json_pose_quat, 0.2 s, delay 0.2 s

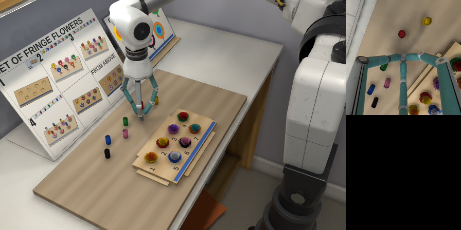R 509 -32 51, 0 0 -100, -100 -4 0, 11, tips 0 -12 199, 11 6 199, -10 6 199. Base. Camera 10 626 756, 38 -65 -66, -86 -51 0
{"arm": {"position": [0.509, -0.032, 0.051], "rotation": [0.001, -0.722, 0.692, 0.001], "gripper": 0.011, "thumb": [0.000, -0.012, 0.199], "index": [0.011, 0.006, 0.199], "middle": [-0.010, 0.006, 0.199]}, "base": [0.000, 0.000, 0.000]}

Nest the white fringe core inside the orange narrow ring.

{"arm": {"position": [0.480, 0.000, 0.087], "gripper": 0.000, "thumb": [0.000, -0.009, 0.199], "index": [0.006, 0.004, 0.198], "middle": [-0.005, 0.003, 0.198]}}
